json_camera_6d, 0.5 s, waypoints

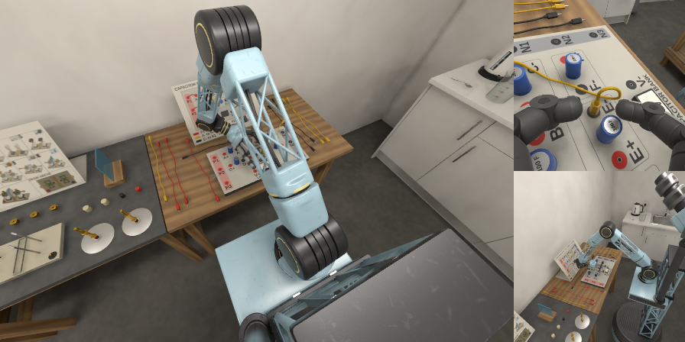R 18 -124 943, 86 38 35, -6 75 -66, 34, tips 0 -30 158, 30 124 158, 0 27 160, -30 125 157. Base. Camera 789, 0 -56 -83
{"arm": {"position": [0.018, -0.124, 0.943], "rotation": [0.509, -0.545, -0.666, -0.063, 0.748, -0.660], "gripper": 0.034, "thumb": [0.000, -0.030, 0.158], "index": [0.030, 0.124, 0.158], "middle": [0.000, 0.027, 0.160], "ring": [-0.030, 0.125, 0.157]}, "base": [0.000, 0.000, 0.000]}

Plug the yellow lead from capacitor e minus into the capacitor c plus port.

{"arm": {"position": [-0.004, -0.177, 0.877], "rotation": [0.723, -0.329, -0.607, -0.189, 0.751, -0.633], "gripper": 0.032, "thumb": [0.000, -0.030, 0.158], "index": [0.030, 0.126, 0.156], "middle": [0.000, 0.027, 0.160], "ring": [-0.030, 0.125, 0.157]}, "base": [0.000, 0.000, 0.000]}
